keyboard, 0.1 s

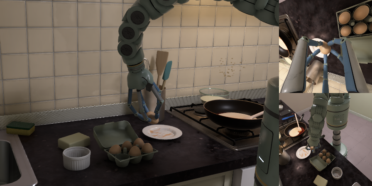R 56 416 1233, 29 93 25, -81 10 57, 38, tips 0 -24 191, 21 -7 191, 14 20 192, -16 21 192, -23 -8 191. Camera 541, 1 26 97, 100 -4 0

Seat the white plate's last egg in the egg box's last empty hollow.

> a9 s14 i1 e3 j2 x15
